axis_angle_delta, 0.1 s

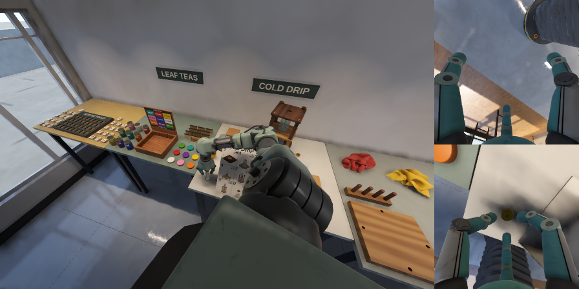R 396 -460 50, -1 0 -100, -98 -21 0, 42, tips 0 -28 146, 25 14 147, -25 15 146. L 95 539 450, 0 0 -100, 0 -100 0, 142, tips 0 82 147, 71 -41 147, -71 -41 147. Base. Head -57 43. Camera 70 -70 776, 40 -61 -69, -84 -55 0

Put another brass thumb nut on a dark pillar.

right position: 0.0 -0.1 -0.5; gripper: 4.2; thumb: 0.0 0.0 0.0; index: 0.0 0.0 0.0; middle: 0.0 0.0 0.0
left position: 0.0 0.0 0.0
base: 0.0 0.0 0.0
